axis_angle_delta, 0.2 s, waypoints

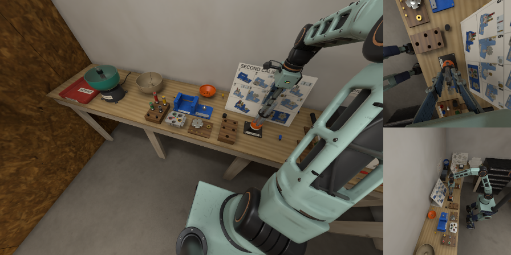R 540 -51 229, -1 1 -100, 100 1 -1, 26. Base. Camera -12 158 678, 54 18 -82, 32 -95 0

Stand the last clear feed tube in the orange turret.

position: 0.0 0.0 2.3; rotation: -0.98 0.09 0.16 0.1
base: 0.0 0.0 0.0
